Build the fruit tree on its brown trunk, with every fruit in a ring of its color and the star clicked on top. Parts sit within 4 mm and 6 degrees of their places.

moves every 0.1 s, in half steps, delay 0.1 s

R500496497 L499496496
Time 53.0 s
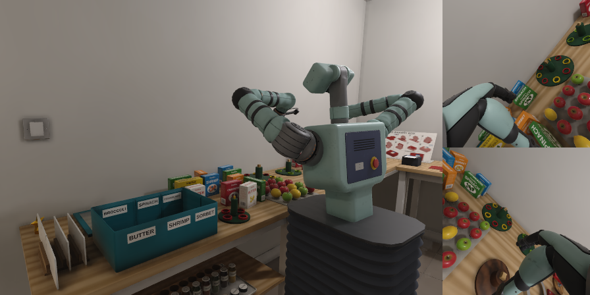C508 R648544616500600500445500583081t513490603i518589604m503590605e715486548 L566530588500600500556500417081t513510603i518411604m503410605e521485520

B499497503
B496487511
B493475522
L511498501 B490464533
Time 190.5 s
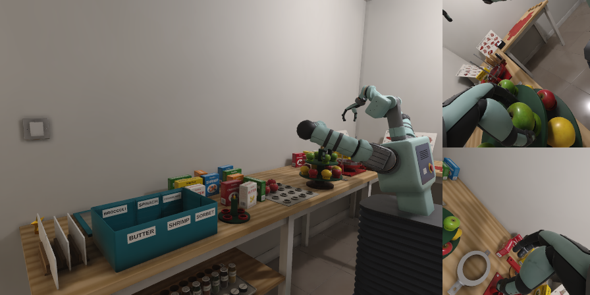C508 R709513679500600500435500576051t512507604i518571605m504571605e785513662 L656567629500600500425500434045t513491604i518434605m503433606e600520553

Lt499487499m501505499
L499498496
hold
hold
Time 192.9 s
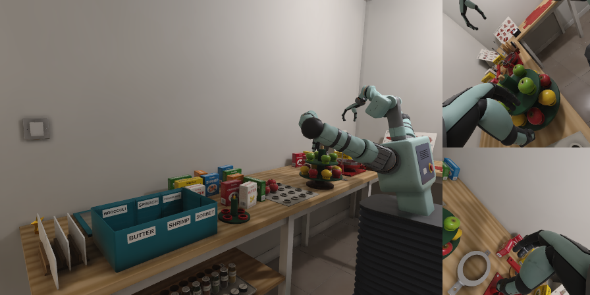C508 R709513679500600500435500576051t512507604i518571605m504571605e785513662 L629552610501600501445501417045t513489604i518432605m504431606e596515524

L403492425498460501500t500494499i500505499m500504499
L402496426498460501500t499500500i500501500m500501500
L402500426498460501500t500501500
L400502424498460501500
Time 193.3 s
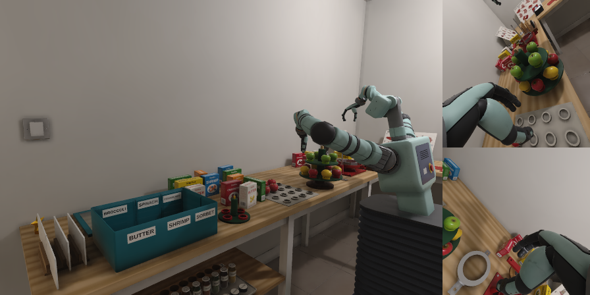C508 R709513679500600500435500576051t512507604i518571605m504571605e785513662 L607551594500600501472501404039t513486604i518435605m504434605e599519502

L402502426498460501500
L402506426498460501500
L402508426498458501500
L402510426498458501500
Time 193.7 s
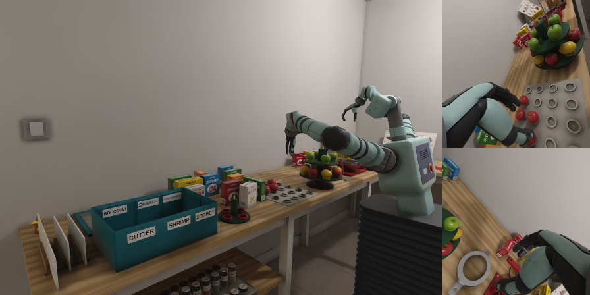C508 R709513679500600500435500576051t512507604i518571605m504571605e785513662 L586552577500600501502501400042t513488604i518433605m504433606e605523487

L402512426498460501500
L402514426498460501500
L402516426498458501500
L403520427498458501500
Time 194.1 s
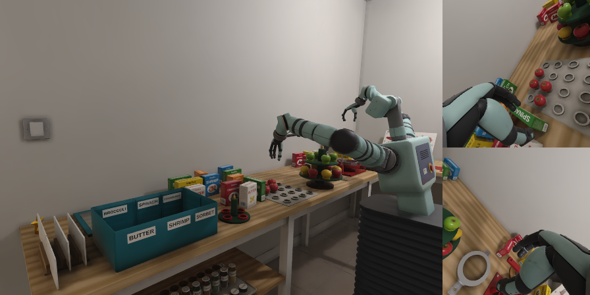C508 R709513678500600500435500576051t512507604i518571605m504571605e785513662 L564555562500600500532500405042t513488604i518433605m504433606e610524480

L403522427498460501500
L404526429498460501500
L404530429498458501500
L405534431500458503500
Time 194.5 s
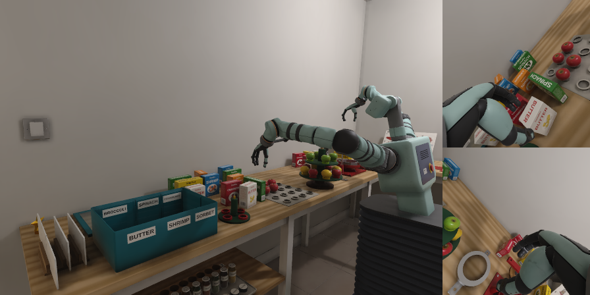C508 R709513678500600500435500576051t512507604i518571605m504571605e785513662 L543561546501600500559500419042t513488604i518433605m504433606e610524479

L408540431500462503500
L414546434498466501500
L426550442497472503500
L439552452497480503500
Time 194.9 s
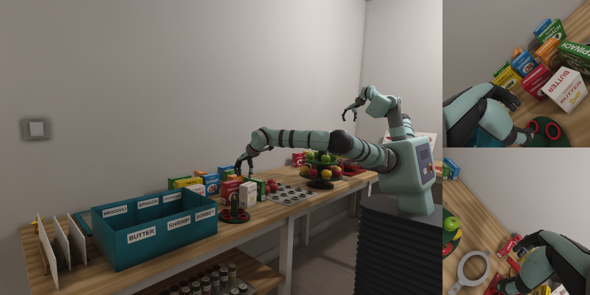C508 R709513678500600500435500576051t512507604i518571605m504571605e785513662 L523571531501600501578499438042t513488604i518433605m504433606e606526483

L456552466500488503500
L472548479500494503500e481508527
L485536489
L495522494498498501500
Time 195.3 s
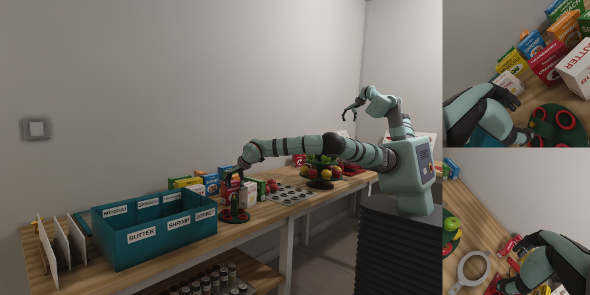C508 R709513678500600500435500576051t512507604i518571605m504571605e785512662 L514582525501600501583500444042t513488604i518433605m504433606e602528489

L500512497
hold
L503496500
hold
hold
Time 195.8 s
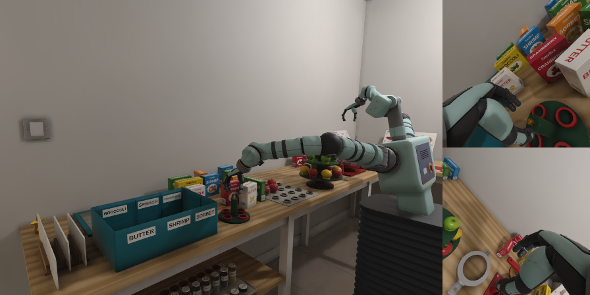C508 R709513678500600500435500576051t512507604i518571605m504571605e785512662 L513585525500600500583500444042t513488604i518433605m504433606e601529490

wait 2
L504494502
hold
L506494501
hold
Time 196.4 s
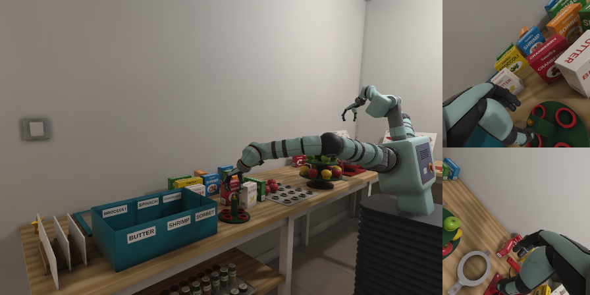C508 R709513678500600500435500576051t512507604i518571605m504571605e785512662 L514584525500600500583500444042t513488604i518433605m504433606e601529490

hold
L503514500
L504534499
L504546499
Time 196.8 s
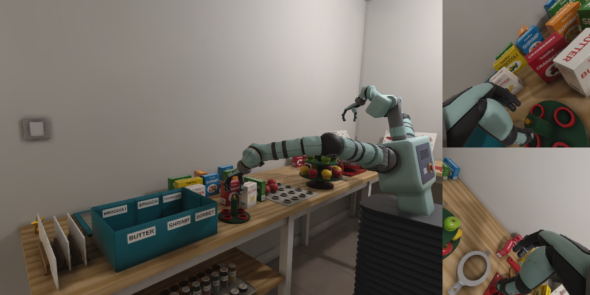C508 R709513678500600500435500576051t512507604i518571605m504571605e785512662 L514587525500600500583500444042t513488604i518433605m504433606e601529490

L502548499t500497500i500503500m500503500
L502538499t500495500i500505500m500505500
L503524500m500505500
L504510499t500496500i500505500m500506500
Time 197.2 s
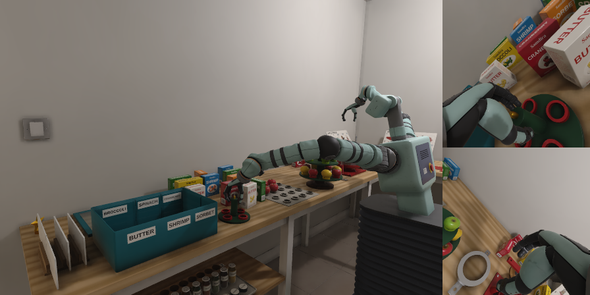C508 R709513678500600500435500576051t512507604i518571605m504571605e785512662 L514597525500600500583500444036t513485604i518436605m504436606e600531491

Lt500496500i500505500m500506500
Li500505500m500506500
Lt500496500i500505500m500506500
Lt500496500i500506500m500500499
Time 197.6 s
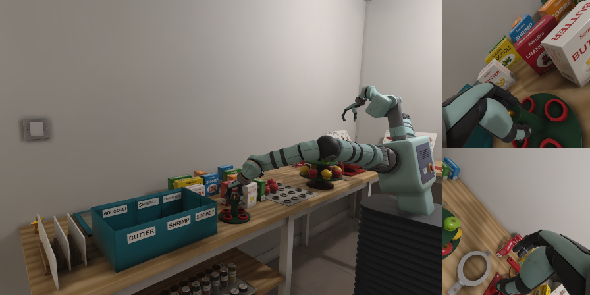C508 R709513678500600500435500576051t512507604i518571605m504571605e785512662 L514598525500600500583500444027t513482604i518442605m504442606e599532491

Lt500501500i500506500
Lt500496499i500502499m500503499
Lt500492498i499504498m500505499
Li499502499m500504500
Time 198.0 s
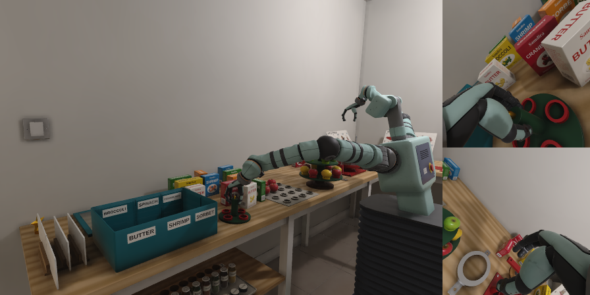C508 R709513678500600500435500576051t512507604i518571605m504571605e785512662 L514598525500600500583500444026t513482604i518444606m504443605e599532491

Lt501494499
L503492500t501492499i500504499m500503499
L503476500
L503456500t500491499i500506499m500504499
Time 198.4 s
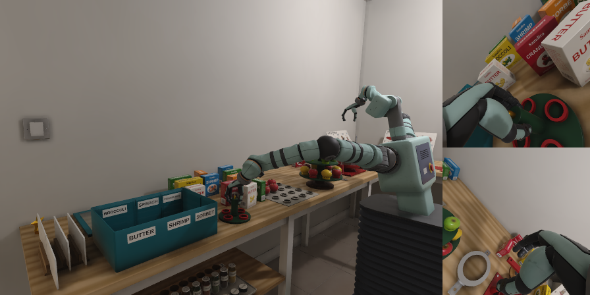C508 R709513678500600500435500576051t512507604i518571605m504571605e785512662 L514597525500600500583500444024t513481604i518444605m504444605e599532491

L505426503
L509400505t500491498
L517384511t500490497i500506498m500505498
L527378519500502500500t500488497i500507498
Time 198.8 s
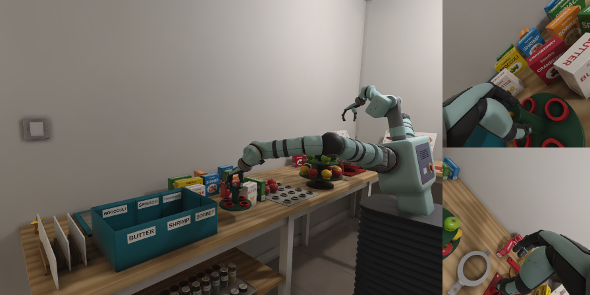C508 R709513678500600500435500576051t512507604i518571605m504571605e785512662 L515580526500600500583500444024t513481605i518444606m503444606e602528488

L536378527
L544384537500502500500
L555392548500502500500
L566402557500504500500
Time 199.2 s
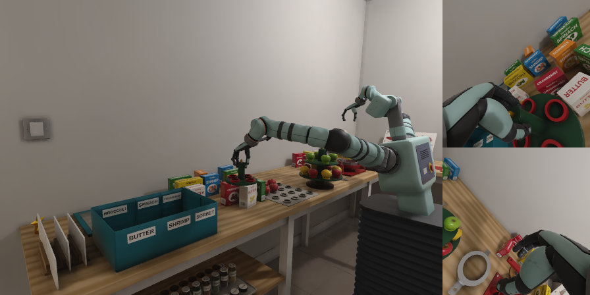C508 R709513678500600500435500576051t512507604i518571605m504571605e785512662 L523555532500600500582500443023t513481604i518445605m503444605e605525485

L575414562
L581426568
L586438574502504499500
L592446579
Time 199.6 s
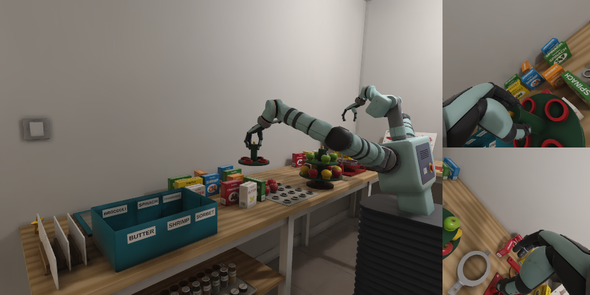C508 R709513678500600500435500576051t512507604i518571605m504571605e785512662 L539538546499600500582501442023t513481604i518445605m503444605e606522484

L595456579500504497500
L596464581
L596474584500504497500e488480536
L597480585
